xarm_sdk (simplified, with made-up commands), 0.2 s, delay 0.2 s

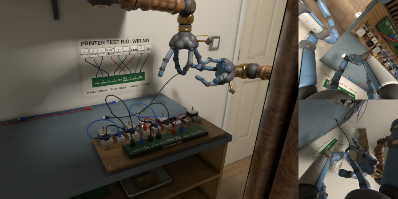R 602 -304 192, 33 95 0, 0 0 100, 24, tips 0 -22 179, 146 0 157, 0 22 179, -144 0 159. L 627 -218 203, 0 0 -100, -100 1 0, 10, tips 0 14 178, 116 0 177, 0 -15 178, -116 0 177. Base. Camera -176 386 451, 82 -44 -37, -47 -88 1
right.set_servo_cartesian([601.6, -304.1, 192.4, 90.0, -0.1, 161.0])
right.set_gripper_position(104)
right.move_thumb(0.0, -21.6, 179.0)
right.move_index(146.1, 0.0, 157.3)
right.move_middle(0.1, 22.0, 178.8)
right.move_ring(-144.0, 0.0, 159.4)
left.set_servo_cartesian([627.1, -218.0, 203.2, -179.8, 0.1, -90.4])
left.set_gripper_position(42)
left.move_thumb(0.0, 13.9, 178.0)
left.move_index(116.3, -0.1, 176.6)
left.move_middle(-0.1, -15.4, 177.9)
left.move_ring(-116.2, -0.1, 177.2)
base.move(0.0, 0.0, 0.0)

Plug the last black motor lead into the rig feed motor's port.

right.set_servo_cartesian([622.6, -245.4, 193.0, 90.2, -0.2, 160.7])
right.set_gripper_position(106)
right.move_thumb(0.0, -21.4, 178.2)
right.move_middle(0.1, 22.5, 178.2)
right.move_ring(-146.5, 0.0, 157.0)
left.set_servo_cartesian([626.8, -218.3, 203.2, -179.8, 0.1, -90.4])
left.set_gripper_position(0)
left.move_thumb(0.0, 4.9, 173.1)
left.move_index(115.9, -0.1, 176.8)
left.move_middle(-0.1, -1.7, 170.1)
left.move_ring(-116.7, -0.1, 176.6)
base.move(0.1, -0.2, 0.0)
